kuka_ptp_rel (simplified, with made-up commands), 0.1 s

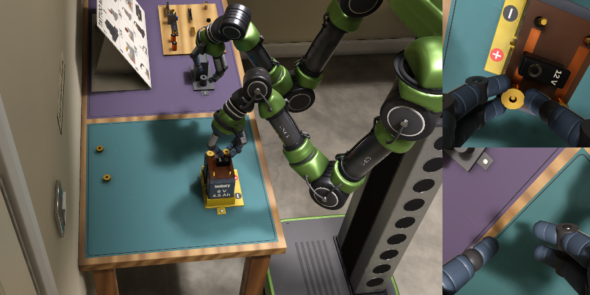R joints -2 11 138 -30 -112 -156, 462 -261 172, 4 -2 -100, -74 67 -4, 30, tips 0 -24 146, 12 23 147, -12 23 146. L joints -38 12 127 -33 -109 -146, 442 14 128, 0 0 -100, 97 26 0, 12, tips 0 15 145, 12 -14 146, -12 -15 146. Torso joints 589. Base. Camera 678 1079 1365, -14 -65 -75, -99 14 6

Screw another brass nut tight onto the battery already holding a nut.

R: GRIP(30.4)
L: PTP_REL {A1 1.77, A2 -0.62, A3 0.80, A4 6.66, A5 1.65, A6 -6.21}
L: GRIP(0.0)
L: SET_thumb({thumb_x 0.0, thumb_y 1.8, thumb_z 0.9})
L: SET_index({index_x 0.0, index_y -1.3, index_z 0.9})
L: SET_middle({middle_x 0.0, middle_y -2.3, middle_z 0.7})
